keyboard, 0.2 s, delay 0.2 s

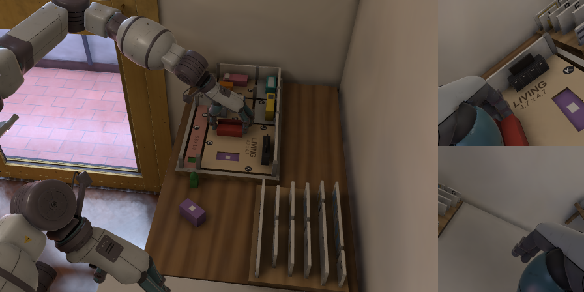R -165 792 428, 0 100 -1, 93 0 -37, 119, tips 21 -14 152, 30 130 154, 6 130 155. L 37 1006 1135, 4 100 7, -99 3 12, 79, tips 22 -8 154, 30 -108 155, 6 -108 155. Base. Camera 1042, 0 70 72, 100 0 0

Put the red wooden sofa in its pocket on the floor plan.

L> d1 f3 w2 k2 j1 x15
